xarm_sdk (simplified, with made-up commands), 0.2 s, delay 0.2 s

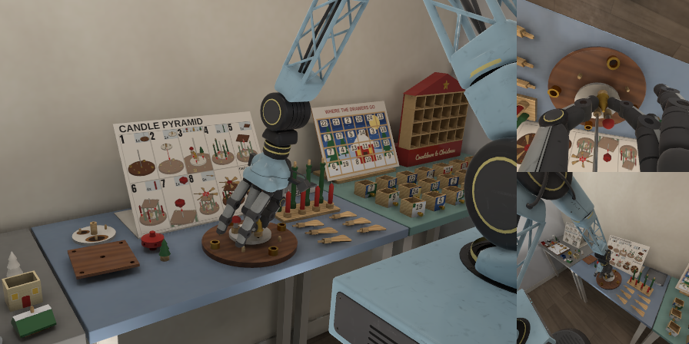R 663 -1 76, 19 8 -98, -27 96 3, 11, tips 0 -18 176, 30 95 176, 0 16 177, -30 94 177. Camera -199 604 534, 78 -54 -30, -56 -83 3
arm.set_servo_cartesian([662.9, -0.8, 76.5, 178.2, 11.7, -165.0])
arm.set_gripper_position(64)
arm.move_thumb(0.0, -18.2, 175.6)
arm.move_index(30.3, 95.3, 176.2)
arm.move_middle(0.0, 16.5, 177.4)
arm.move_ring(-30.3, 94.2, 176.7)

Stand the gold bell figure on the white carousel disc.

arm.set_servo_cartesian([661.9, -1.2, 69.3, 178.1, 12.2, -165.0])
arm.set_gripper_position(0)
arm.move_thumb(0.0, -7.7, 171.4)
arm.move_index(30.3, 94.9, 176.3)
arm.move_middle(0.0, -0.4, 170.5)
arm.move_ring(-30.3, 94.1, 176.8)
